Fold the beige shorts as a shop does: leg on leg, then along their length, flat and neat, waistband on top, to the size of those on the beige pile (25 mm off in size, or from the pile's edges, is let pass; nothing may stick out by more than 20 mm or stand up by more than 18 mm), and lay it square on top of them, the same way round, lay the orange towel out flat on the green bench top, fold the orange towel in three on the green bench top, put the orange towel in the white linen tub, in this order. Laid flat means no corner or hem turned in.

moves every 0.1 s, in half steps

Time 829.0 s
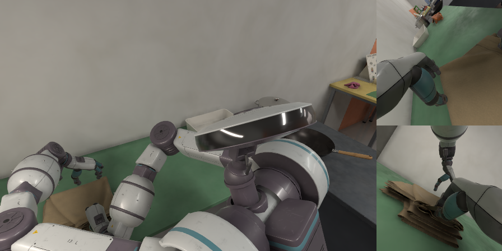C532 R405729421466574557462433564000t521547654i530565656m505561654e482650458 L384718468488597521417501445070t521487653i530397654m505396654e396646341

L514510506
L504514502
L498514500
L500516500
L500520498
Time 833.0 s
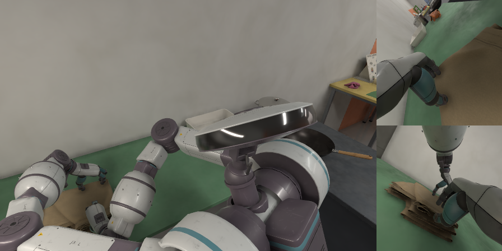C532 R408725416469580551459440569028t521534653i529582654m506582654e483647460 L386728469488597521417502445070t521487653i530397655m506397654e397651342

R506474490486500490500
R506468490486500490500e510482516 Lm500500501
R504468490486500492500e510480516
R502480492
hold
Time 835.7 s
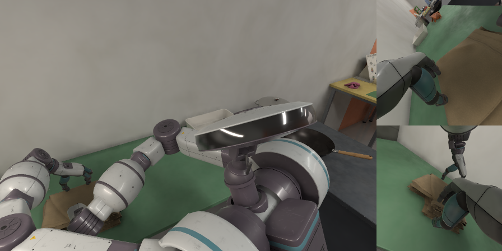C532 R398724404490598517450480584054t521521653i530595654m506596655e484649461 L370721460488597521417502445070t521488654i530397655m506396655e395648338

R494516498492500496500 L441500465e498504494
R496518500 L448498471e500502496
R498520498 L460504479e500502502
R500522498 L472516486
R500520500 L480522492
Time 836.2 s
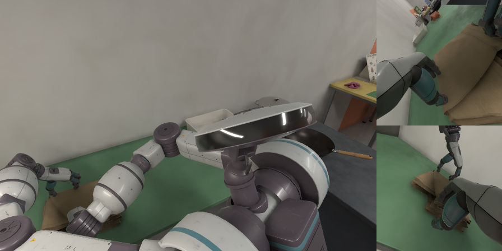C532 R398729403491599515450483585060t521518653i530598654m506598655e484653460 L359722454488597521417502445070t521488654i530397655m506396655e395650337

R500518502 L484526494
R500518500 L492528496
R500518500e498504496 L496524496
R500516500 L500516500
R500514500 L500514500
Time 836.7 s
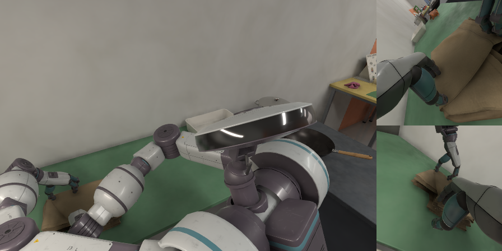C532 R398732403491598515450482585059t521518653i530598654m506598654e484654460 L358728453488597521417502445070t521488654i530397655m506396655e396653339

R500512500 L500514500
R500512500 Lm499500500
Ri500501500m500501501 Lt500500499
hold
Lt501499499
hold
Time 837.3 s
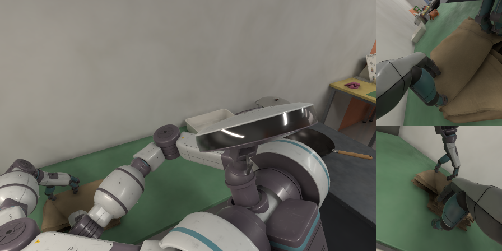C532 R398733403491598516450481585060t521517653i530598654m506598654e484655459 L358728453488597521417502445070t521487653i530397655m505396654e396654339

R498496502 Lt501499500
R500470502m500501502
R500454506e504472512
R500452508e504468512 Lt501500501m500501500
R502464512m500499499 L500506500
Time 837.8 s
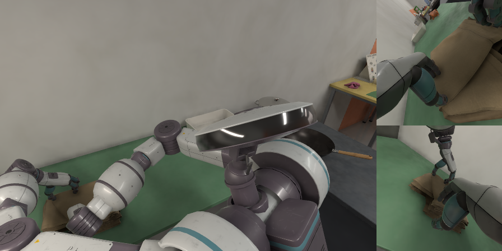C532 R398725404491598515450482585061t521517653i530599654m506599656e485650461 L358728453488597521416502445070t521487653i530397655m505396654e396654339

R508482520496500498500 L498502500
R511490536494500496500 L498494500
R519492552492500496500e537490549 L498486500m501500500
R525492562492500496500e545486555 L498478498
R531494570492500496500e553488559 L498470496
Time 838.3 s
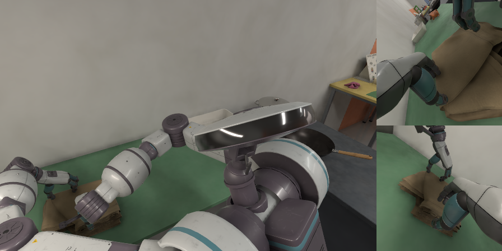C532 R402722414494599510450488586061t521517653i530599654m506598654e492648471 L357726453488597521417502445070t522487653i530397655m506397654e396652338

R531494572494500496500e555492557 L498466496
R533498573494500494500e557496555 L498470496m499500500
R531500564492500496500e553494549 L496474494500498498500
R527500554492500496500 L494476492500496494500t499500500
R523506542 L496478488502496492500
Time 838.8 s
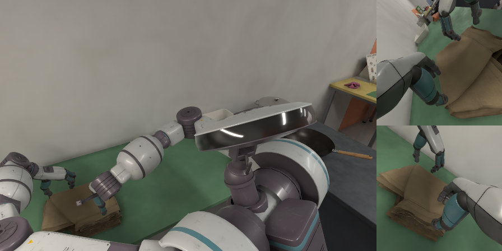C532 R411721432498600503449496586061t521517653i530599654m506598654e507646485 L356717451490597521418503443070t522487653i530397655m505397654e395649336

R519516534498500498500 L494474486502496492500e496488484
R516530524 L492476480500494492500
R514538516 L492476478500494492500
R508536510e506510502 L494478474500496492500
R504530504e502508500 L492478470502496492500
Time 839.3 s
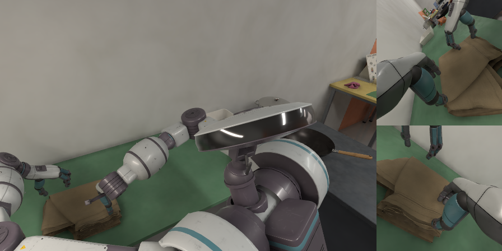C532 R414729438498600503449497586061t521517653i530599654m506598654e512649489 L355711445495598521421509440070t521487653i530397655m505397654e394646330

R500520500 L491476468502494492500
R500518500 L493480466500494492500
R500510500i500499500 L494482474500496494500
R500510500
hold
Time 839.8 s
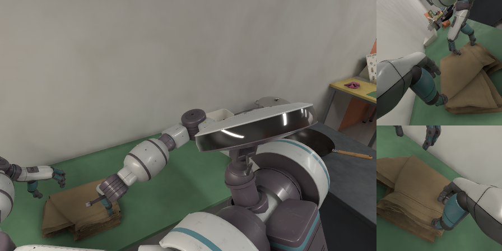C532 R414731438498600503449496586060t521518653i529599654m506598654e512651488 L354706439499597522423514437070t521487653i530397655m505397654e393645323

Rt501500501 L498502502
hold
hold
Ri501500501
R500508500
R500496500i501499501
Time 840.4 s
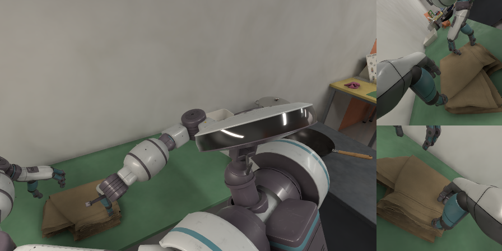C532 R414730438498600503449496586060t521518654i530598655m506598654e512651488 L354706439499598522423514437070t521487653i530397655m505397654e393645323

R500484500t502500500
R500472500t501500500
R500462500e502476504 L500500500
R506456504504500502500t499500499i499500499e504470506
R514452508508500504500e506464508
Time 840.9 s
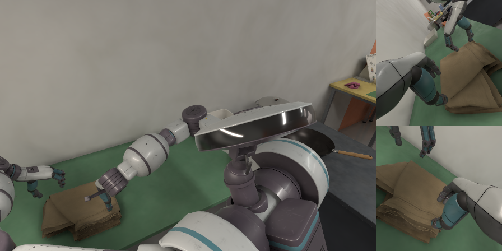C532 R415721438497600505449494586059t522518653i530597655m506598654e513646489 L354706439499597522423514437070t521487653i530397655m505397654e393645323

R524450514508500504500t499500500
R532446523508500504500i500501500
R542442529508500504500
R544444531508500504500e542462527
R528462520
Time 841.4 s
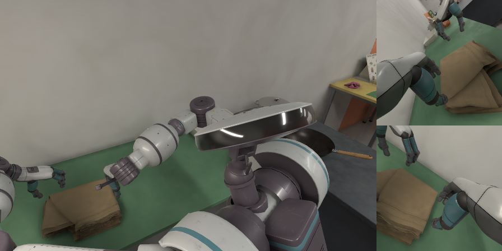C532 R424707445492599512449486585060t521518654i530598655m506598654e521637495 L354706439499598522423514437070t521487653i530397655m505397654e393645323

hold
R500502500
hold
hold
hold
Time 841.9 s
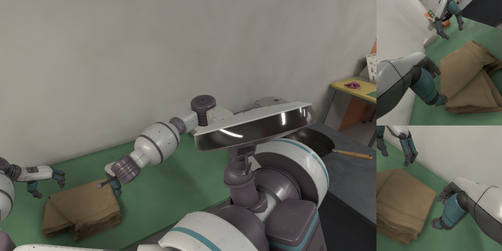C532 R424707445493599512449486585060t521518654i530598655m506598654e522636496 L354707439499598522423514437070t521487653i530397655m505397654e393645323

B500498496
B499493487
B497485472
B495477459
B493471448
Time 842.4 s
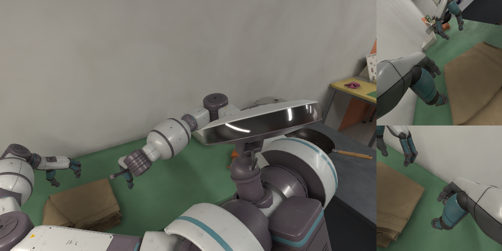C532 R439707461494599513457486589060t521518654i530598655m506598654e537636501 L368707461502597523418514444070t521487653i530397655m505397654e396645339

B492468442
B492467441
B493469445
B494474452
B495480462
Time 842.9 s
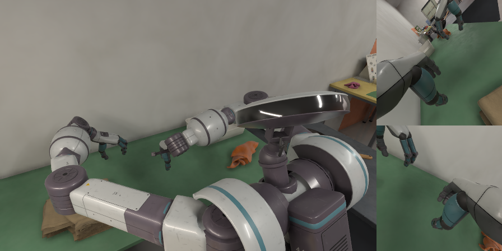C532 R477707489496599513474486596060t521518654i530598655m506598654e585636512 L408706503505598521409513460070t521487653i530397655m505397654e413645381

B497487475
hold
hold
hold
hold
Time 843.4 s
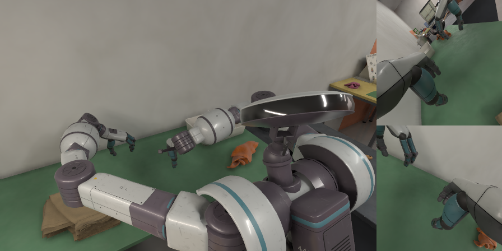C532 R485707494497599514478486597060t521518654i530598655m506598654e595636512 L416707510506598521408514464070t521487653i530397655m505397654e418645389

hold
hold
hold
hold
hold
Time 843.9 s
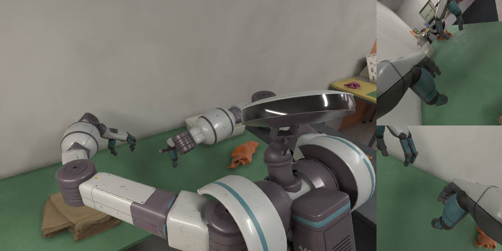C532 R486707495497599513478486597060t521518654i530598655m506598654e595636512 L417707511506598521408514464070t521487653i530397655m505397654e418645389

hold
R506500502
R536496511500496500500t500501500i500499500m500499500
R568492521498494500500i500498500m500498500e580490511
R584490525498492500500t500504500m500499500e602486512
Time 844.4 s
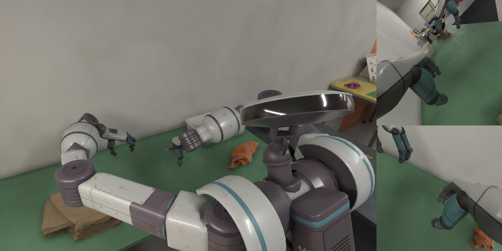C532 R493706497497599513476486596059t521518654i530597655m506598654e603635514 L417707511506598521408514464070t521487653i530397655m505397654e418645389

R584492525498492500500t500501500m500499500e604486508
R582496525498492500500t500503500i500498500m500499500e600490502
R578496525498492498500t500506499i500495500m500497500e600494498
R576496523498492498500t500501500i500499500m500499500e602494494
R574498523498492500500t500504500i500497500m500498500e602490490
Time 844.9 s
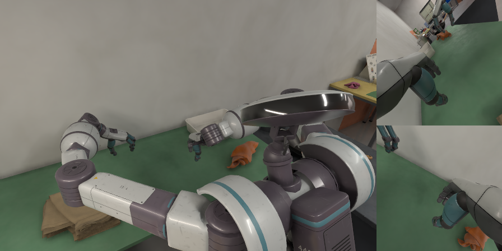C532 R514704503496599512469488594050t522524653i530593655m506595654e630633514 L417706511506597521408514464070t521487653i530397655m505397654e418645389

R574500523498492500500t500498500i500501500
R572500523498492498500t500499500i500499500
R570498521498492498500t500499500m500499500
R568500521498492500500m500499500e590496471
R566502521498494500500e586496469
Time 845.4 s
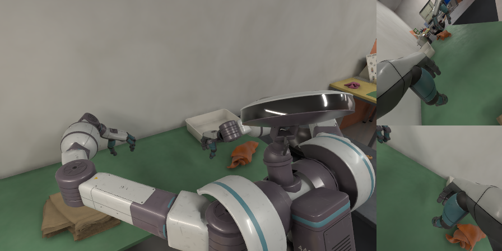C532 R534704509496599510461489592050t521523653i530593655m506593654e655632509 L417707511506598521408514464070t521487653i530397655m505397654e418645389

R564504521498496500500t500501500i500499500m500499500e582496469
R564512521496496498500
R562516521t500501500m500499500
R558516521498498500500t500503500i500498500
R558524519498498500500t500501500i500499500m500499500
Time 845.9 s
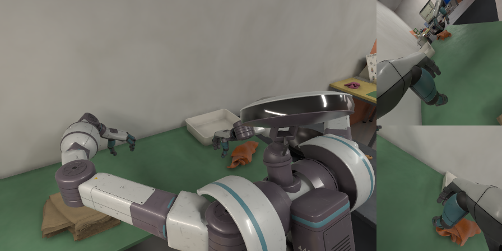C532 R551708514496600508459491591047t522524653i530591655m506592654e675633500 L417707511506598521408514464070t521487653i530397655m505397654e418645389

R558526519498498498500t500503500i500498500e559506465
R556528517498498498500t500501500i500499500m500499500e555504465
R552530517498496500500e553506463
R548530517
R532518511i500501500
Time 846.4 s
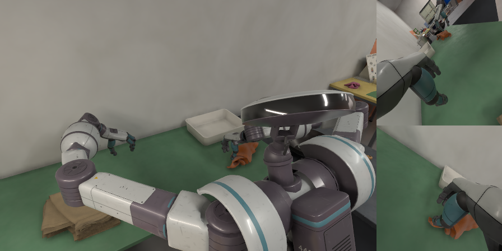C532 R564715519497600506456493590045t522526653i530590655m506591654e690635490 L417706511506597521408514464070t521487653i530397655m505397654e418645389

R512508504
hold
hold
hold
hold
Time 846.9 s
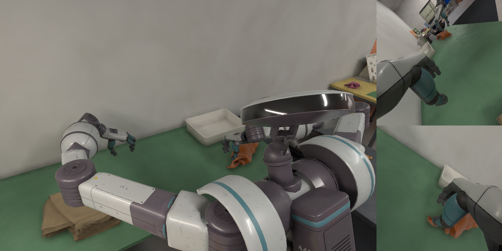C532 R565716519497600506456493590045t522526653i530591655m506591654e691636489 L417707511506598521408514464070t521487653i530397655m505397654e418645389

hold
R500498498
hold
hold
hold
R510526500498500498500i500499500m500499500
